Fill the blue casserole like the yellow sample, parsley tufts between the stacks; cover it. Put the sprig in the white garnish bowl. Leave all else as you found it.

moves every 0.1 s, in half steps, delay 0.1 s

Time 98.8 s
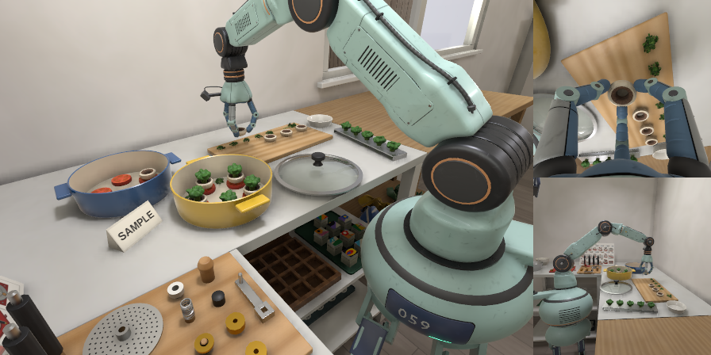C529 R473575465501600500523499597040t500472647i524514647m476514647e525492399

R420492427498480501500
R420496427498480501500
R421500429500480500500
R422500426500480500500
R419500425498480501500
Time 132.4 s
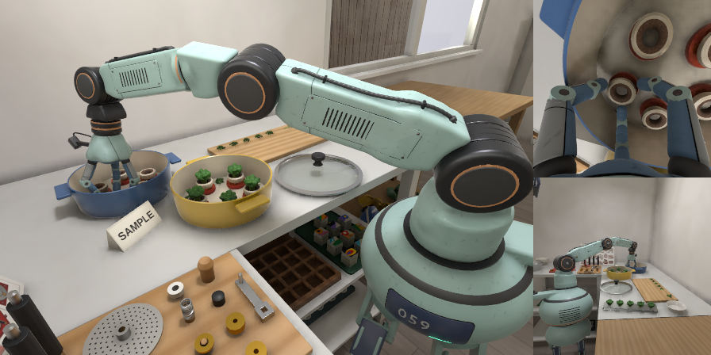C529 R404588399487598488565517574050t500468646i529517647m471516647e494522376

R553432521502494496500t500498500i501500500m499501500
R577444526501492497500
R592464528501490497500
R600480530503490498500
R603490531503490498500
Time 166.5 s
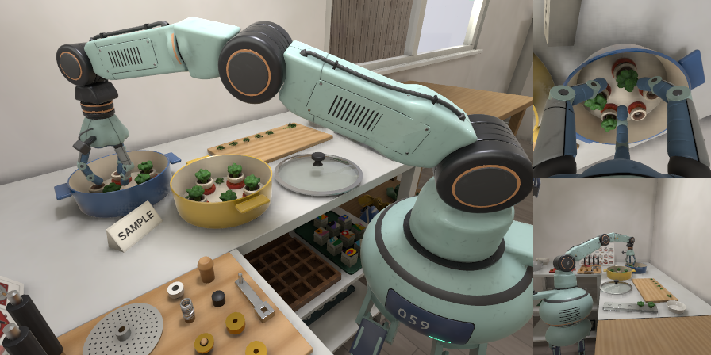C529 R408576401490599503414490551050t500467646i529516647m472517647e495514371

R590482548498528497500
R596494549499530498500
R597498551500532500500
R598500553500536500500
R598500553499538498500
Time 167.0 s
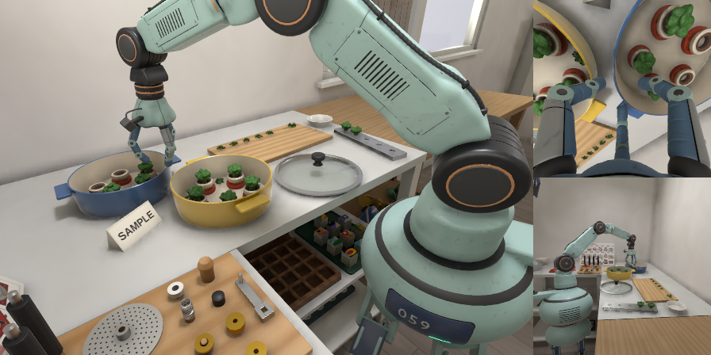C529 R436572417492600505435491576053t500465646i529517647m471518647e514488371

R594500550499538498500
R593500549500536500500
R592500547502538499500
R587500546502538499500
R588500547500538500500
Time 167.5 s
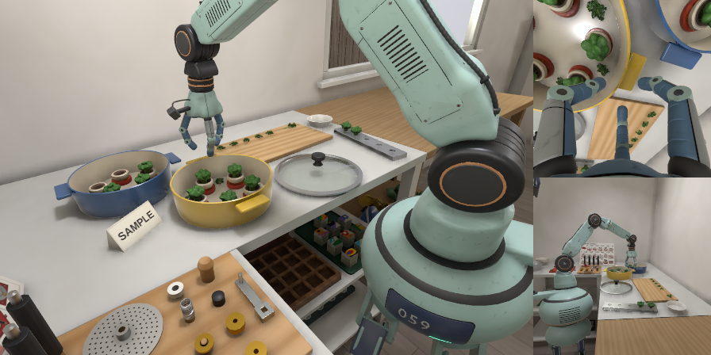C529 R459572429493600507463491593053t500465646i529517647m471518647e524479372

R584500545500536500500
R585500544500538500500
R583500543501538502500
R584500545501538502500
R583500543503536501500
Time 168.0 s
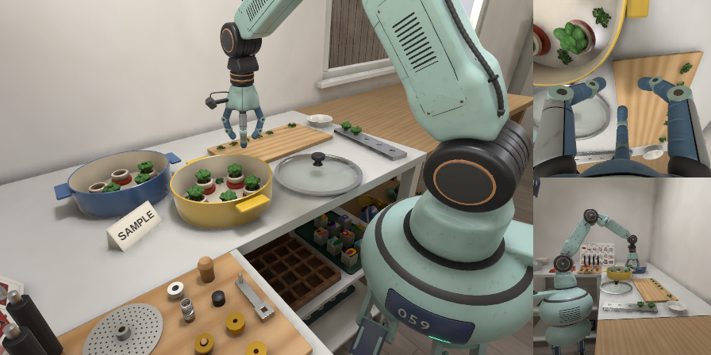C529 R483572442494599509499491600053t500465646i529517647m471518647e535473374

R582500541503536501500
R583498543501538502500
R583500543501538502500
R584500545501538502500
R584500545501536502500
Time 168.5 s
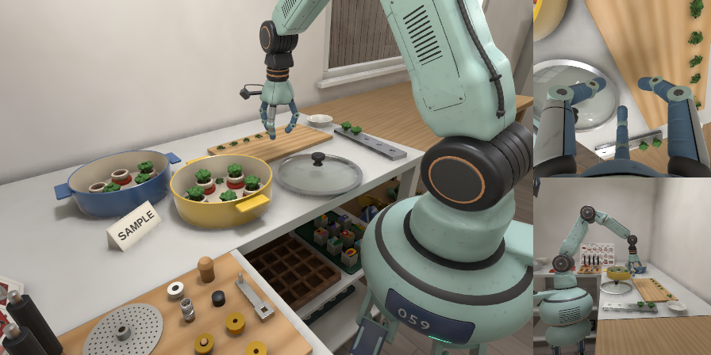C529 R506572454496599512534490593053t500465646i529517647m471518647e543470378

R587500546501536502500
R589500546502538503500
R591500545502538503500
R595500548504538502500
R593500549504536502500
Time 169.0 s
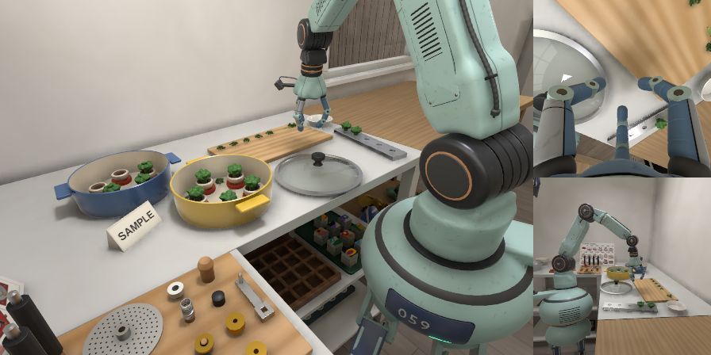C529 R530572467497599514565491575053t500465646i529517647m471518647e551469384

R593500549502536503500
R597500551502536503500
R600502552502534503500
R599506550502530503500
R595514548503528501500
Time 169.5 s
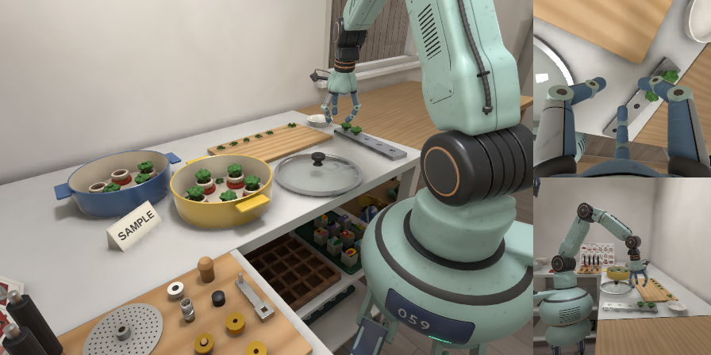C529 R557572481498599517587494549053t500465646i529517647m471518647e561470393

R587520546503526501500
R566528535501520502500
R539532521501512502500
R515522509503506501500
R503510501
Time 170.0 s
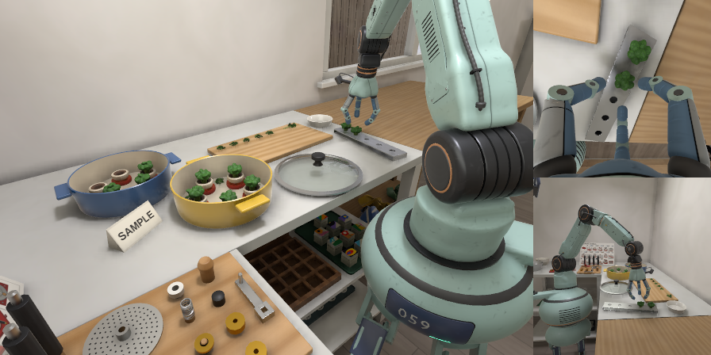C529 R575579491499598518595495532053t500465646i529517647m471518647e570475403

hold
hold
R500500500
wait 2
R500510504500506500500
R501520509500510500500
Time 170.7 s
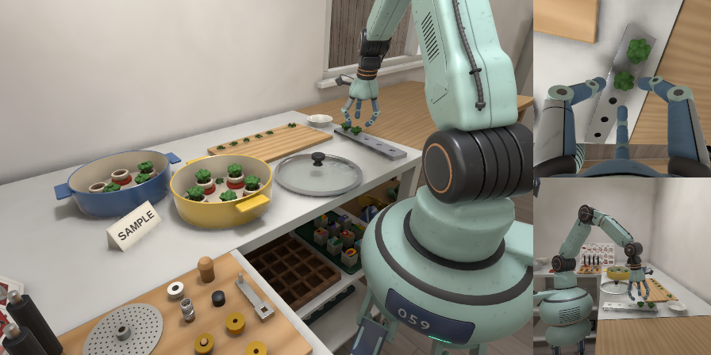C529 R575580491499598518595495531053t500465646i529517647m471518647e570475404

R501530509
R501536509500504500500t500505500i494497500m506496500
R500532507t500512500i489494500m511493500
R499520506i490494500
R498512501t500505500i495497499m505497499
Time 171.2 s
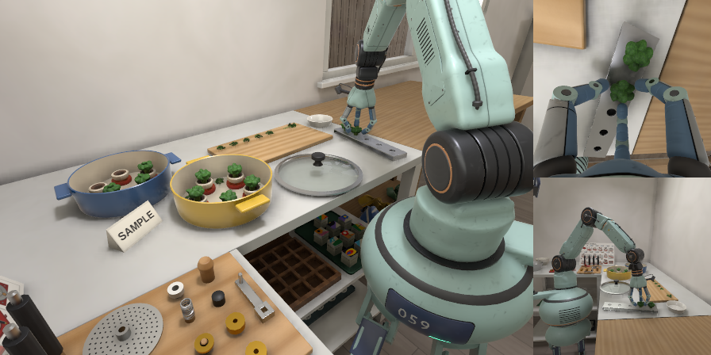C529 R575588493500598518596495527037t500474647i523514647m477513647e570479409

R500508500i496497498m503498498
Rt500504498i492495496m508495496
R500506500498500501500t500505498i491495497
hold
hold
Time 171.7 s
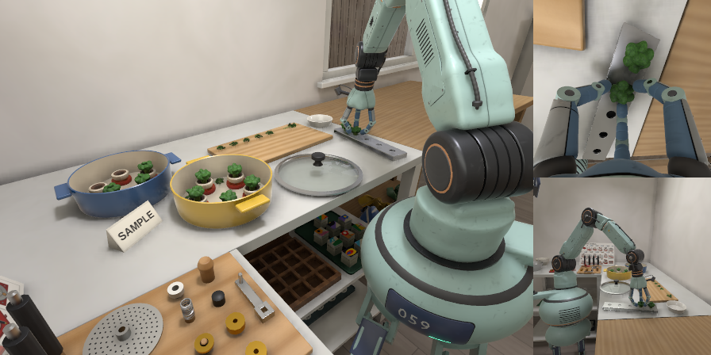C529 R575589493500598518596495527036t500474647i523513647m478512646e570479409

R502496499
R502486499
R499468498i494497498m506497498
R493452497500498500500i497498499m504497499
R471438487500494500500
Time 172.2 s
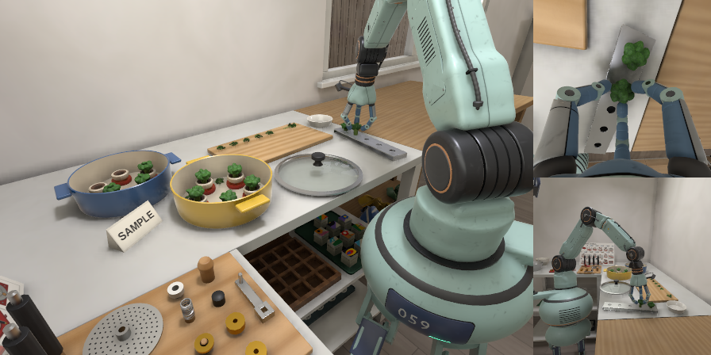C529 R575584493500598518596495527034t500474647i521512646m479513646e570478408

R445432475498490501500
R423446465499486503500t500504498
R408466460499484503500
R402482459499484503500t500505498i496497498m505495498
R401492457499484503500t500504499m505496498
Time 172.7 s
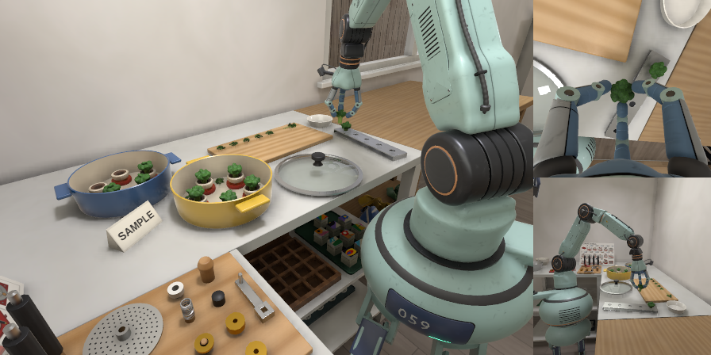C529 R556570485497598518592496538034t500474646i521512647m479513647e564471396

R403498456498484504500
R400500456498482504500i497498499m504496498
R400500456500482504500m505496498
R400500456500482504500
R401500457500480504500t500505498i496497498
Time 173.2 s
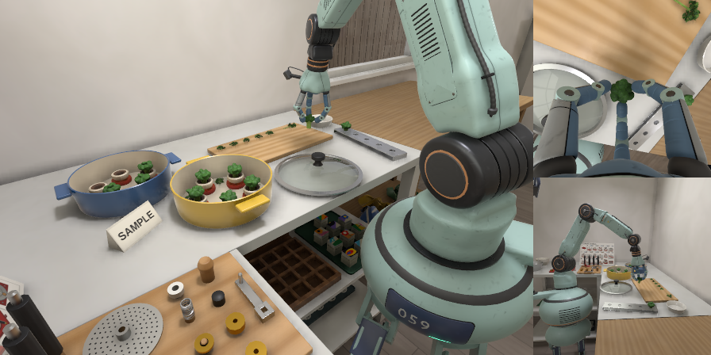C529 R528570472491598517585499552034t500474646i521512646m478512647e554469387

R401500457500480504500t500506498i495497498m506495498
R401500457500480504500i495496498
R400500456500480504500t500505498i496497498m505496498
R403500456500480504500m506495497
R400498456501478506500t500506498i495496498
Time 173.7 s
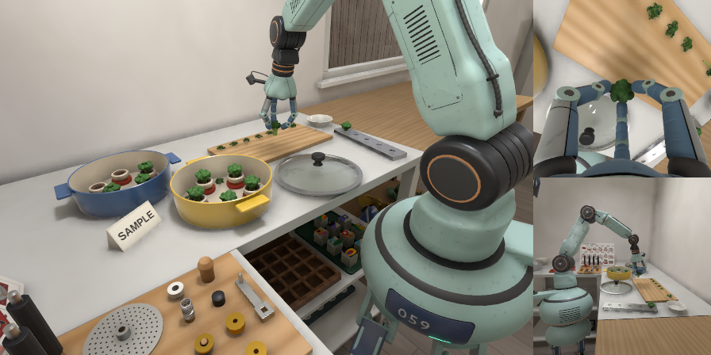C529 R501570460486598515574500567034t500474646i521512646m479512647e545470380

R400498456501478506500
R400500456503478505500
R402500459503480505500t500505498i496497498m505496498
R401500457503480505500i497498499m504496499
R400500456503478505500i496497498m504496498
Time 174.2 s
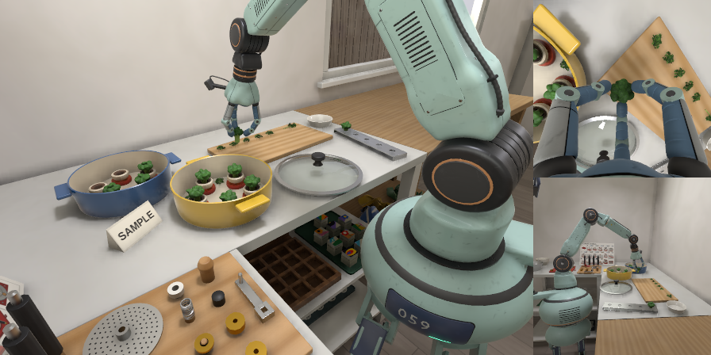C529 R473569447479597514559501581034t500474646i521512646m479512647e536473376

R403500456503480505500t500506498i495497498m505495497
R404500458503480505500i495496498m506495497
R400500456503480505500t500505499i496497499m505496498
R400500456503482505500t500506498i496497498m505495498
R401498457503482505500i495496498
